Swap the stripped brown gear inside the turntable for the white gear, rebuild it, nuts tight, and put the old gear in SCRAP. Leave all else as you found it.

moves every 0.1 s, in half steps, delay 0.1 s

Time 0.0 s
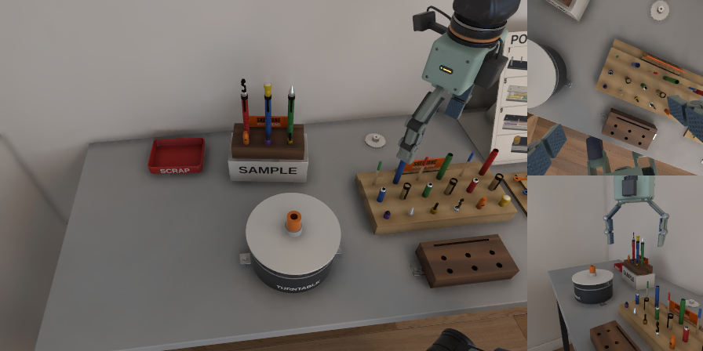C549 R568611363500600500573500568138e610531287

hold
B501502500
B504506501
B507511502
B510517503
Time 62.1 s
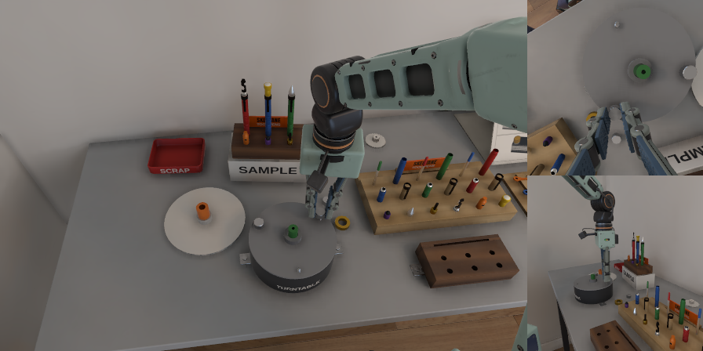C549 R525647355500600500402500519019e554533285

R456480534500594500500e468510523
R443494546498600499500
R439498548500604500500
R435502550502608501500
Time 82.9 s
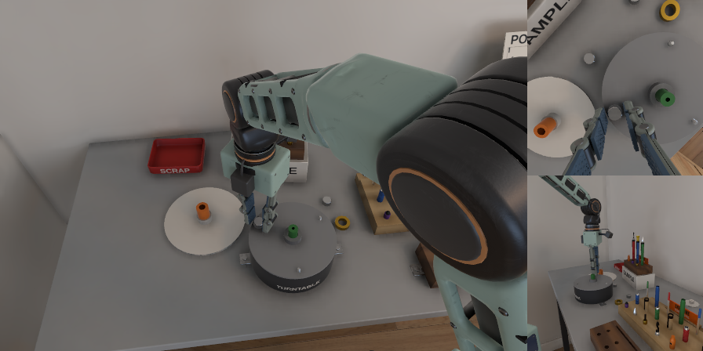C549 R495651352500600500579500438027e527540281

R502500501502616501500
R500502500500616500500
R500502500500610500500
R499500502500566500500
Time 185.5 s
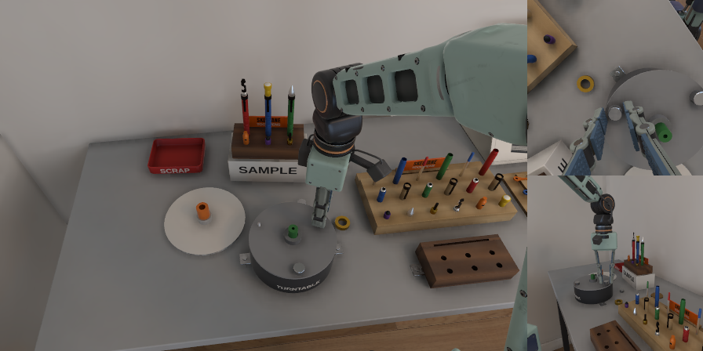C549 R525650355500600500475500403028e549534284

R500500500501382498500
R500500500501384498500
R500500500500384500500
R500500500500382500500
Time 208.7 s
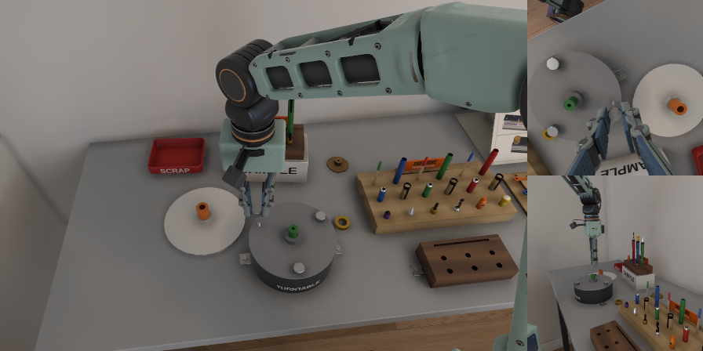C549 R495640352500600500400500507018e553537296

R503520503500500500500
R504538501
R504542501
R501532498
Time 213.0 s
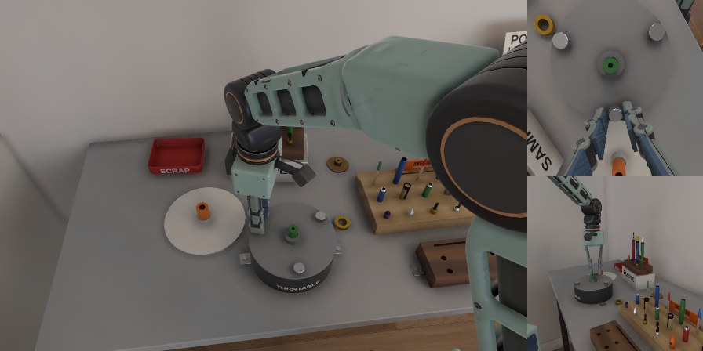C549 R496650352500600500482500402028e536538288

R500500500500384500500
R500500500500382500500
R500500500500384500500
R498500499500384500500
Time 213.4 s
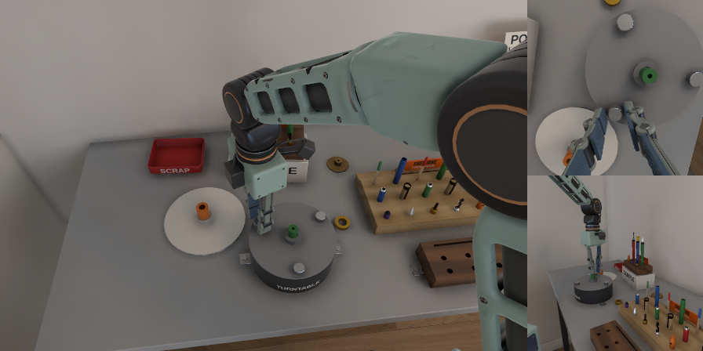C549 R496650352500600500554500416028e539537289

R500502500500384500500
R500500500500382500500
R500500500500382500500
R500500500500384500500
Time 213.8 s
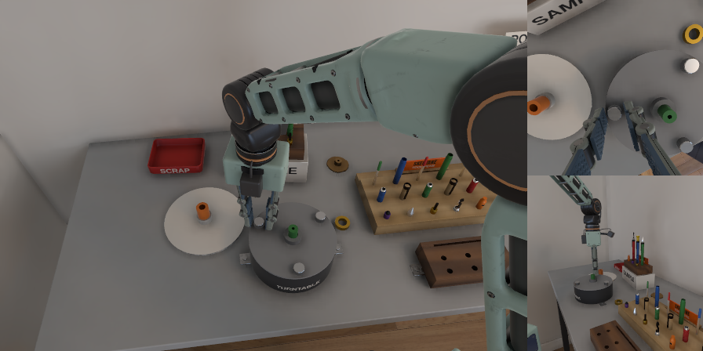C549 R496650352500600500599500488028e541537291

R500500500500384500500
R500502500500384500500
R498502499500382500500
R500500500502382501500
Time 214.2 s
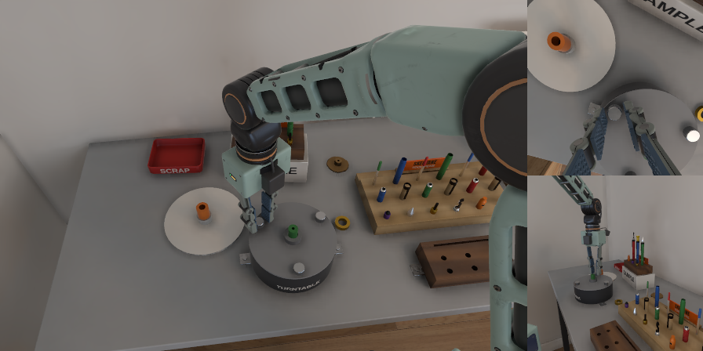C549 R496651352500600500572500569028e544538293

R500500500502384501500
R500500500500384500500
R498500499500382500500
R500500500500382500500
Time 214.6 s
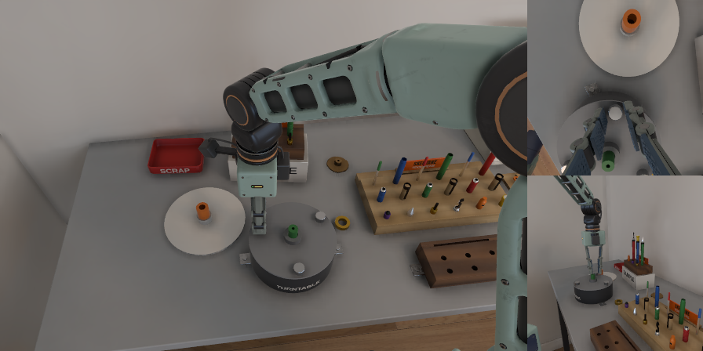C549 R496651352500600500492500600028e546538295

R500500500503382500500
R499500502502382501500
R500500500500382500500
R500500500500388500487
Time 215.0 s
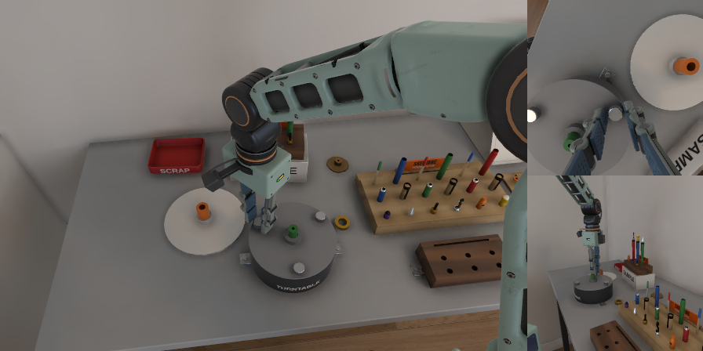C549 R495651352500600500418500557028e549538298

R498500499500434500500
R500500500502478501500
R500500500502496501500
R500500500500508500500
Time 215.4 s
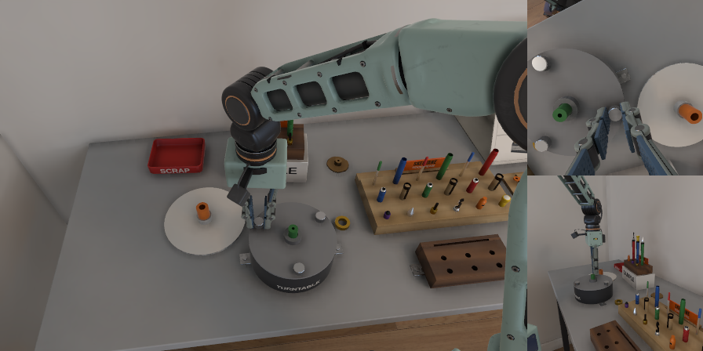C549 R496651352500600500400500507019e551539299

R500500500498550499495
R500500500500594500500
R500500500500614500500
R500500500498620499500
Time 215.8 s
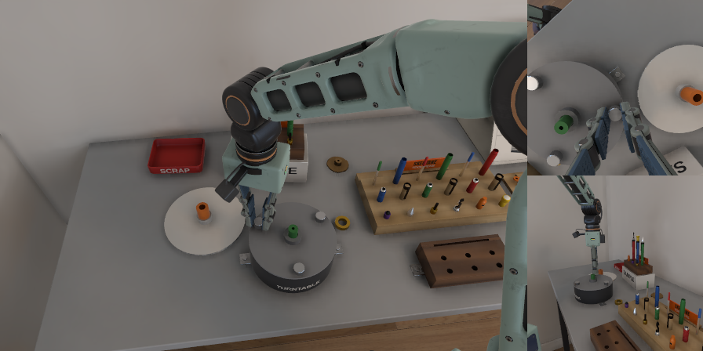C549 R495651352500600500414500552019e549538297

R502502501498620499500
R502502501500618500500
R503502500500618500500
R503502500497618500500
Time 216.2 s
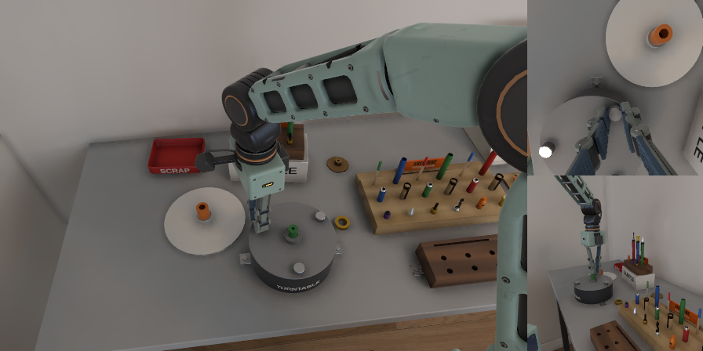C549 R495651352500600500476500597019e546538295

R503502500497620500500
R503502500498620499500e491500495
R501502498498618499500
R501502498498618499500
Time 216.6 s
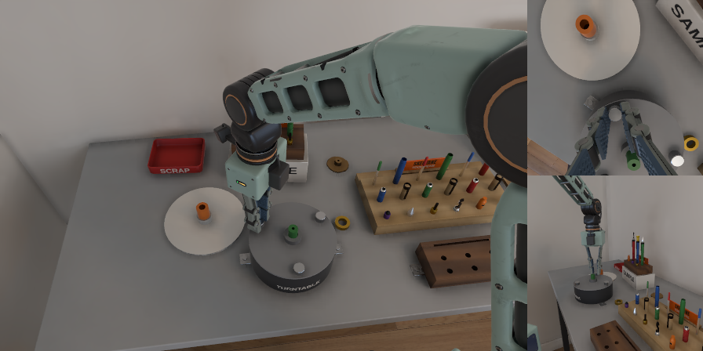C549 R495651352500600500561500579019e544538293

R501502498498618499500
R501502498497616500500
R501502498499616502500
R501502498500620500500
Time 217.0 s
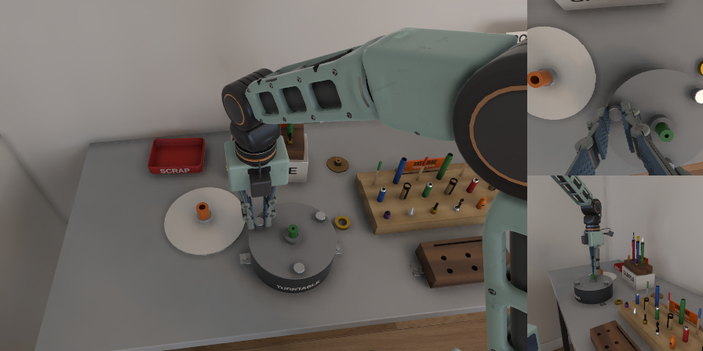C549 R495651353500600500600500502019e541538292

R501502498500620500500
R501502498498616499500
R501502498498620499500
R501502498500620500500
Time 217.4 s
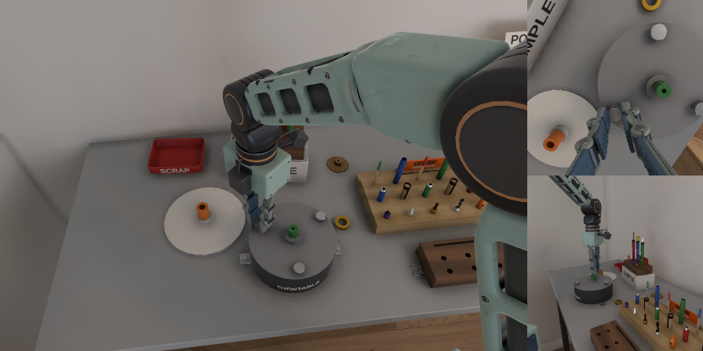C549 R495651352500600500555500417019e537538289

R501502498500618500500
R500502500500608500510
R500502500500564500508
R500502500500510500500
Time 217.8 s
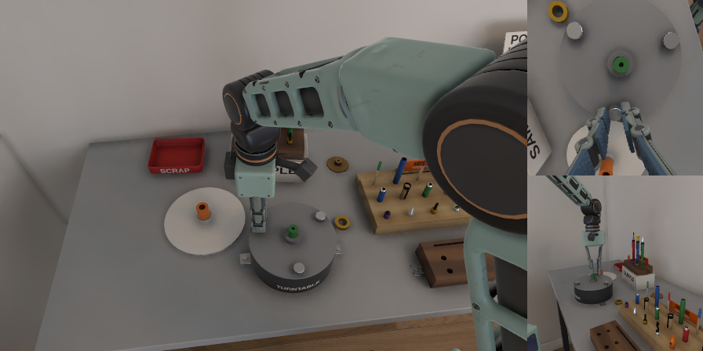C549 R496651352500600500477500403024e535538287

R500500500500448500500
R499498502500404500500
R499498502500388500500
R500500500500382500500
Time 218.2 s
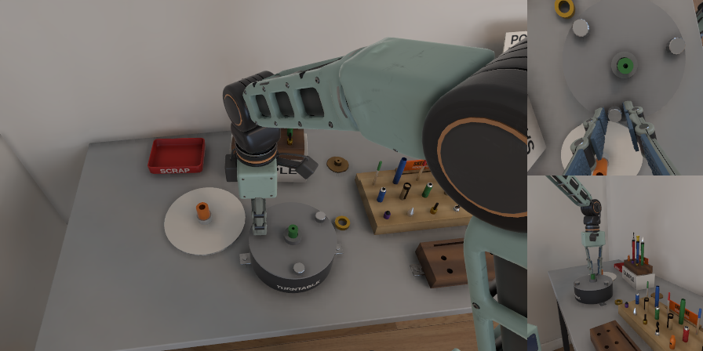C549 R495651352500600500511500401027e536538288

R500500500500382500500
R500500500500380500500
R500500500500384500500
R500500500500384500500
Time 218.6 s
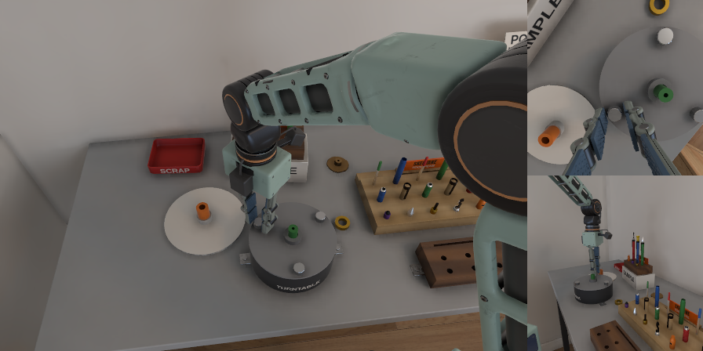C549 R495651352500600500584500446027e539538290

R500500500500384500500
R500500500500382500500
R500500500500382500500
R500500500500384500500
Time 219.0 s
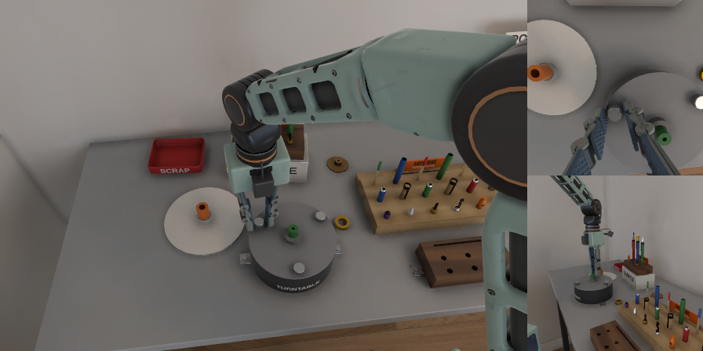C549 R496651352500600500591500541027e542538292

R500500500502380501500e520500514
R498500499502382501500
R500500500500382500500
R500500500500384500500
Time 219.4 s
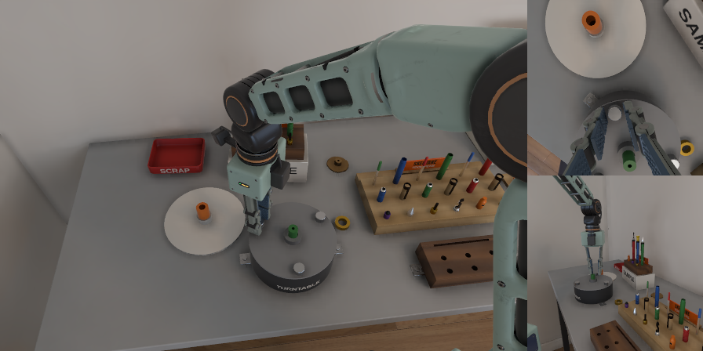C549 R496651352500600500524500597027e546538295

R500500500500386500500
R500500500503384500500
R497500500502384501500
R500500500500384500500
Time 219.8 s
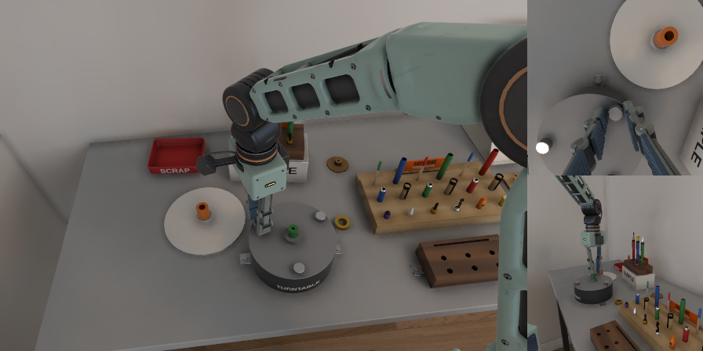C549 R495651352500600500450500586027e548538297

R500500500500384500500
R500500500502390501500
R500500500502430501500
R500500500500476500500
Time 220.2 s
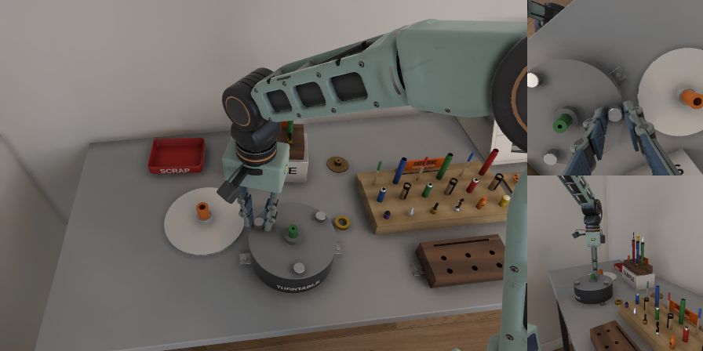C549 R495651352500600500402500518027e551539300

hold
R500500500500500500500
hold
R500500500500500500488
hold
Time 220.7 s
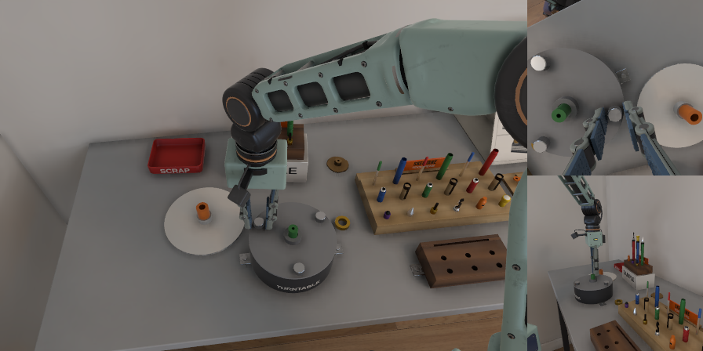C549 R495651352500600500400500507027e552539300

hold
R500498500
R500498500500508500500
R500500500500550500495
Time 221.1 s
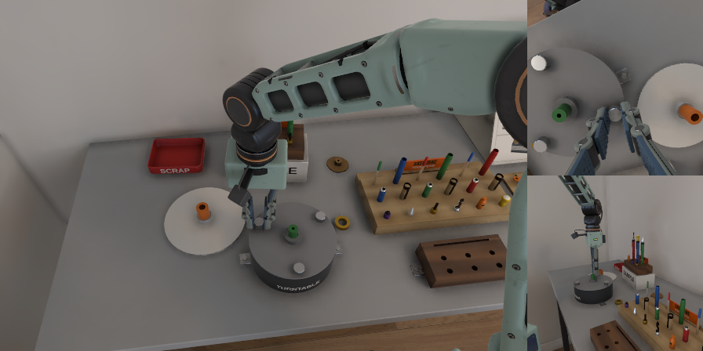C549 R496651352500600500400500508019e552539300

R500500500500594500500
R500500500500616500500
R500500500498618499500
R500500500498620499500
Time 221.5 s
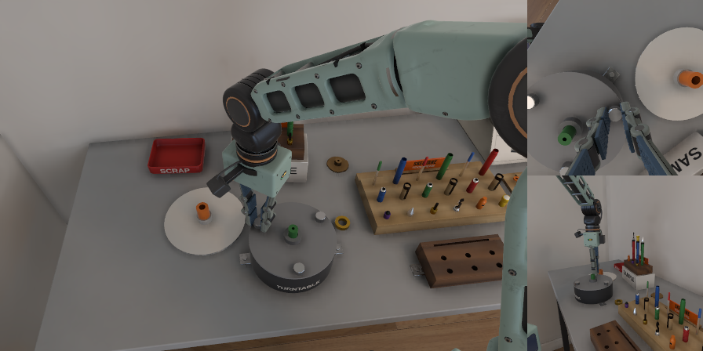C549 R495651352500600500421500561019e549538298

R502500501498616499500
R503500500498616499500
R503500500500620500500
R503500500500618500500
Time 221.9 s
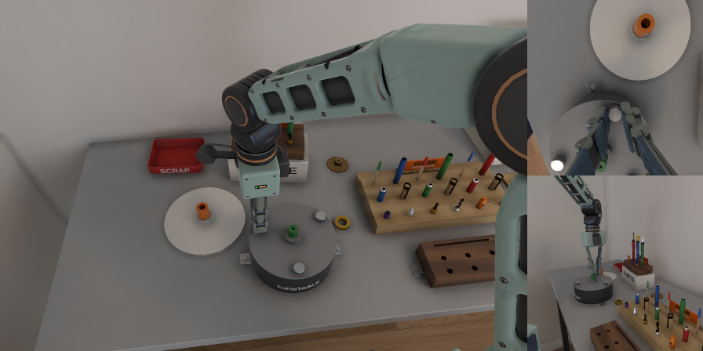C549 R495651352500600500510500599019e545538294

R501500498497618500500
R501500498497618500500
R501500498498618499500
R501500498498620499500
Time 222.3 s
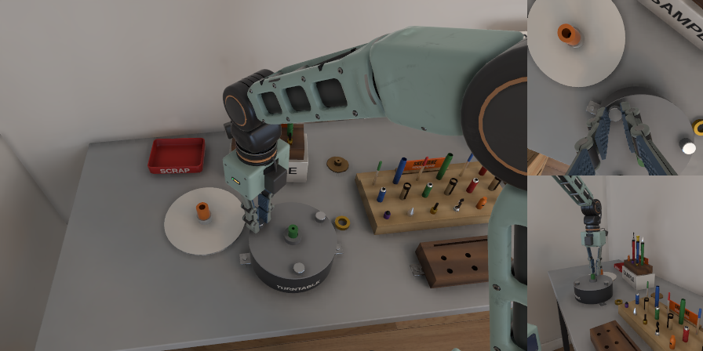C549 R495651352500600500577500564019e543537293

R501502498498618499500
R501502498500618500500
R501502498500618500500e494500495
R501502498499616502500
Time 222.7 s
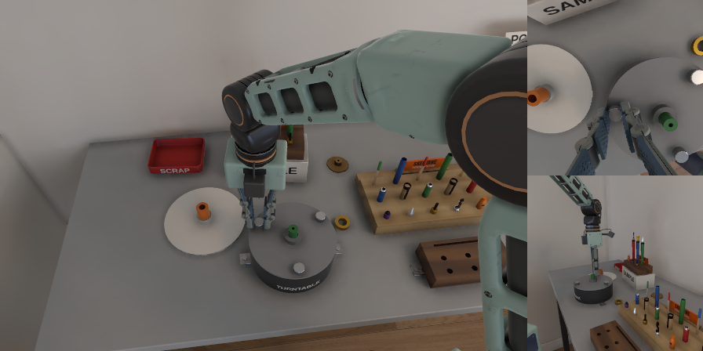C549 R495651352500600501595500469019e540538290

R501502498499620502500
R501502498500620500500
R501502498498620499500
R500502500498618499500
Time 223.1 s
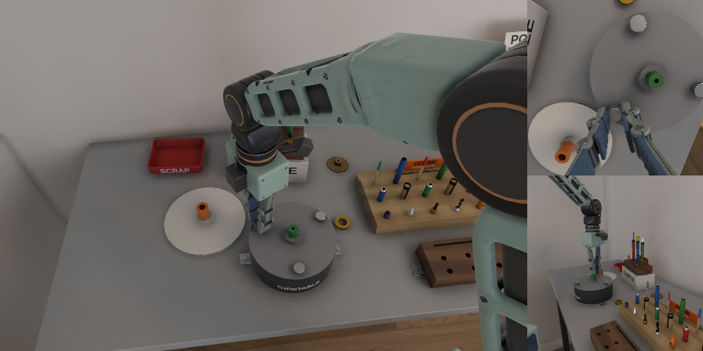C549 R495651352500600500545500411019e538538289

R500502500500608500510
R500502500500564500508
R500500500500510500500
R502498501500450500500
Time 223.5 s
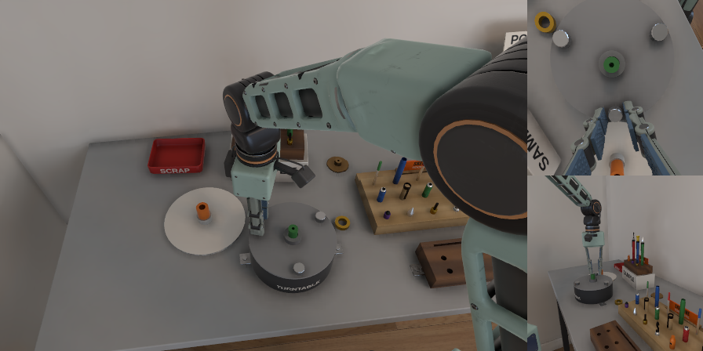C549 R495652352500600500475500403029e535538287

R500498500500408500500
R499500502500390500500
R499500502500384500500
R500500500500386500500
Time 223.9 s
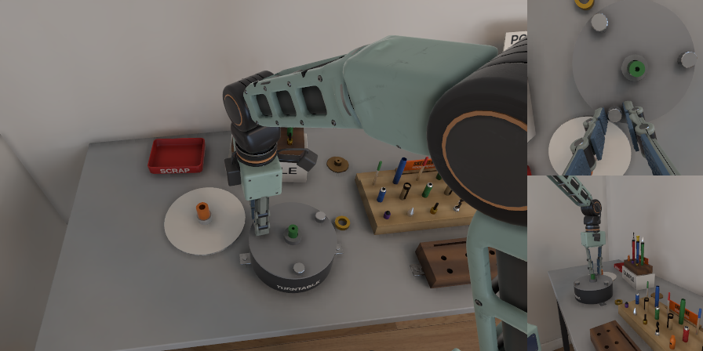C549 R495651352500600500530500405027e537538289

R500500500502386501500
R500500500500386500500
R500500500500388500500
R500500500500388500500
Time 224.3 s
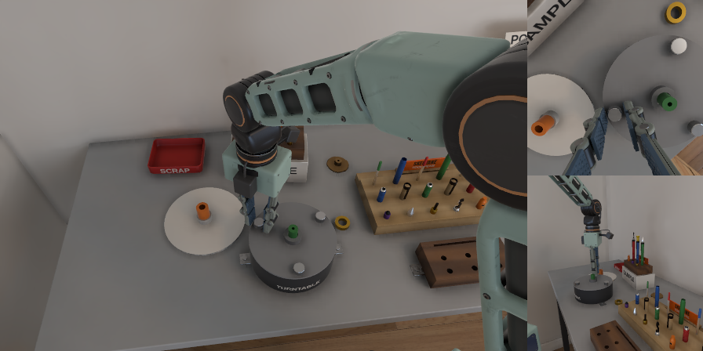C549 R495651352500600500596500472027e540538291

R501500498500386500500
R500500500500388500500
R500500500500386500500
R500500500502386501500
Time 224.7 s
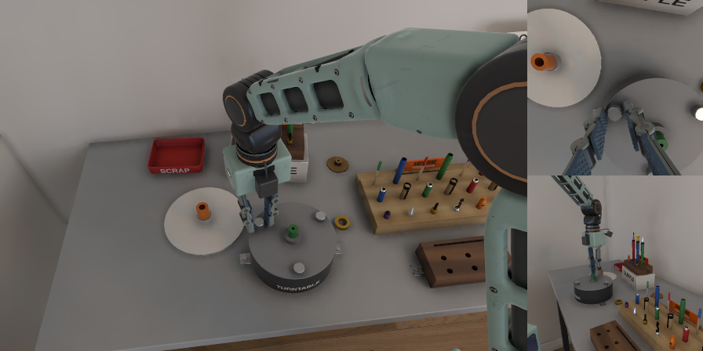C549 R496651352500600500590500544027e542538293

R500500500502386501500
R500500500501384498500
R498500499501388498500
R500500500500388500500
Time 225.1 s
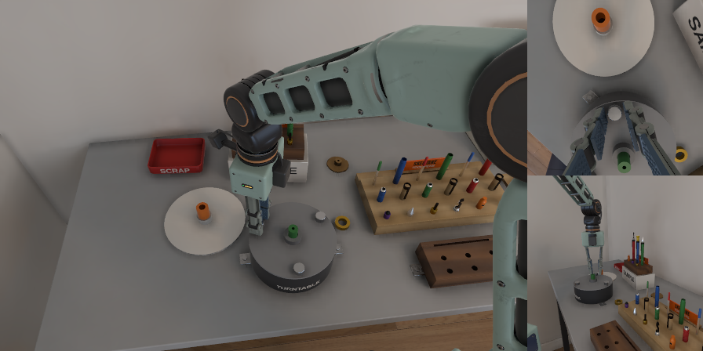C549 R496651352500600500525500597027e545538295

R500500500500386500500
R499500502500384500500
R498498499502384501500
R500500500502386501500
